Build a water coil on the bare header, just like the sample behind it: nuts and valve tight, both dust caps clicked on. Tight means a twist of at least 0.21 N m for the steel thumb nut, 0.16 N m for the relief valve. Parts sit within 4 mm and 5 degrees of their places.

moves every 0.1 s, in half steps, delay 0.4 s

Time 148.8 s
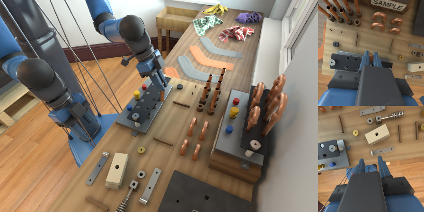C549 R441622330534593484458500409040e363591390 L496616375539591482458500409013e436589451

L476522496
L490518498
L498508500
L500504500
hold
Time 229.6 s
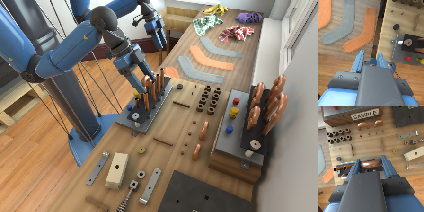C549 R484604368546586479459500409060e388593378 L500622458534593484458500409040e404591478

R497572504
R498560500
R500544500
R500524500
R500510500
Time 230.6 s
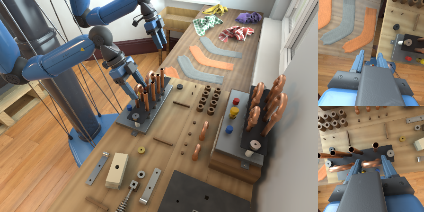C549 R476623376545587479459500409060e373593377 L500622458534593484458500409040e404591478

R500502502
R500506502
R498512500
R498518500
R500522500
R500520500
R498512500
hold
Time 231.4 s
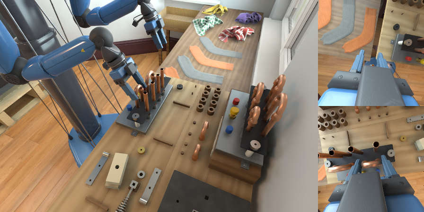C549 R476624376545587479459499409060e373593377 L500622458534593484458500409040e404591478

hold
R500502500
R500502500500500500514
hold
hold
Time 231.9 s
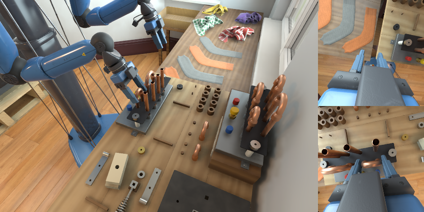C549 R476628376546586479459500409060e372593377 L500622458534593484458500409040e404591478

hold
hold
hold
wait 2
R500470500
R500440500
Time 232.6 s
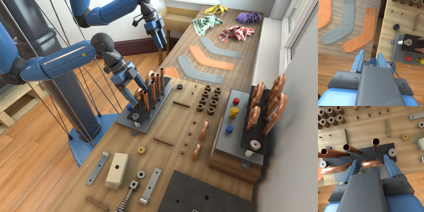C549 R476629376546586479459500409074e372593377 L500622458534593484458500409040e404591478

R502414500498500498500
R504402499498500498519
R515416494498500498500
R535442485
R561482475498502498500
R582518466
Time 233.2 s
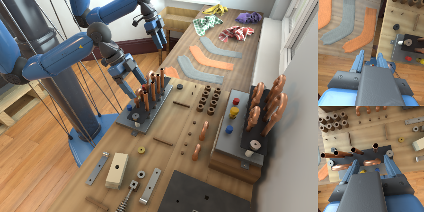C549 R476617376546586478459500409074e375593377 L500622458534593484458500409040e404591478

R591538460498500498500
R594542458499500496500
R593542460499500496500
R593542462499500496500
R593542460499500496500
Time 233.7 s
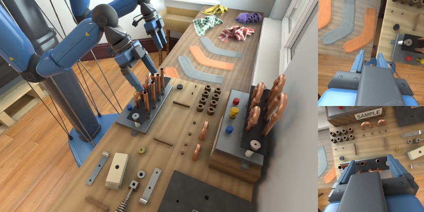C549 R488606371548585477458499409093e390592379 L500622458534593484458500409040e404591478

R593542460499500496500
R593542460499498496500
R591544462499498496500
R585550465499500496500
R569556470499500496500
